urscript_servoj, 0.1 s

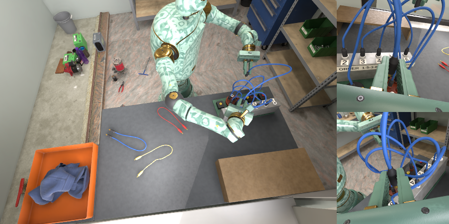R joints 107 54 -94 56 -54 113 -121, 555 -303 300, -4 94 -33, 100 4 -1, 14. L joints 69 25 -54 111 -132 57 -8, 513 -68 248, 37 -87 -33, -92 -39 0, 14. Torso joints 312. Base. Camera 503 -813 1028, -29 35 -89, 85 52 -7
servoj([1.8633, 0.9432, -1.6360, 0.9704, -0.9437, 1.9743, -2.1196]) # right
rq_move(222) # right
servoj([1.2040, 0.4313, -0.9398, 1.9425, -2.3002, 0.9883, -0.1407]) # left
rq_move(222) # left
set_torso([0.312])
set_base([0.000, 0.000, 0.0000])

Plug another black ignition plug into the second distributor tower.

servoj([1.8083, 0.9550, -1.6265, 0.9888, -0.9229, 1.9411, -2.1458]) # right
rq_move(255) # right
servoj([1.0996, 0.3975, -0.9839, 1.8905, -2.3482, 0.8835, -0.1744]) # left
rq_move(254) # left
set_base([0.000, 0.000, 0.0007])
